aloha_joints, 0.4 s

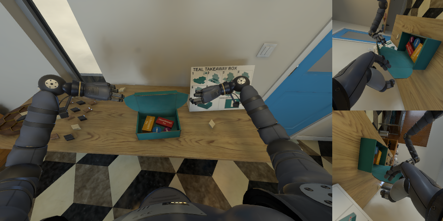R joints 35 43 -19 87 106 -80 -129, 576 -223 183, 65 50 -57, -61 80 0, 35, tips 15 22 124, 24 72 125, 6 72 125, -10 40 66, -22 39 60. L joints 38 41 -15 100 95 -80 -88, 558 193 238, 56 -32 -76, 31 93 -17, 35, tips 15 -22 124, 23 -72 125, 7 -72 125, -10 -40 66, -21 -39 59. Torso joints 787. Base. Head -6 49. Camera 127 -8 615, 65 -7 -76, -11 -99 0
[0.655, 0.710, -0.267, 1.747, 1.653, -1.389, -1.528, 0.36, 0.015, -0.022, 0.124, 0.023, -0.072, 0.125, 0.007, -0.072, 0.125, -0.010, -0.040, 0.066, -0.021, -0.039, 0.059, 0.609, 0.750, -0.325, 1.520, 1.844, -1.404, -2.258, 0.36, 0.015, 0.022, 0.124, 0.024, 0.072, 0.125, 0.006, 0.072, 0.125, -0.010, 0.040, 0.066, -0.022, 0.039, 0.060, 0.787, 0.000, 0.000, 0.000, -0.108, 0.857]

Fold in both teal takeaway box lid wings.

[0.587, 0.672, -0.236, 1.536, 1.761, -1.487, -2.211, 0.36, 0.015, -0.022, 0.124, 0.023, -0.072, 0.125, 0.007, -0.072, 0.125, -0.010, -0.040, 0.065, -0.021, -0.040, 0.059, 0.609, 0.751, -0.325, 1.520, 1.844, -1.404, -2.258, 0.36, 0.015, 0.022, 0.125, 0.024, 0.072, 0.125, 0.006, 0.072, 0.125, -0.010, 0.040, 0.066, -0.021, 0.040, 0.059, 0.787, 0.000, 0.000, 0.000, -0.108, 0.856]
